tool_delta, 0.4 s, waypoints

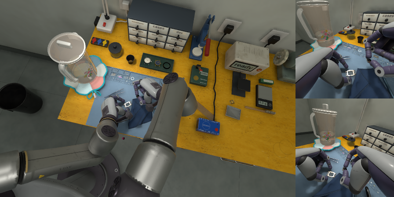R -3 631 203, -41 90 -15, -33 0 94, 0, tips 17 39 114, 24 61 113, 5 32 79, -11 28 70. L -64 674 174, 44 86 24, 60 -8 -80, 11, tips 17 -28 137, 24 -74 138, 6 -37 98, -11 -31 88. Camera 698, 6 95 30, 100 -7 0

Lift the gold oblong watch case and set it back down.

R500500500500500500501t501507496i499494496m500500500r500500500 L495497507500500500500t500500500i500500500m500500500r500501500
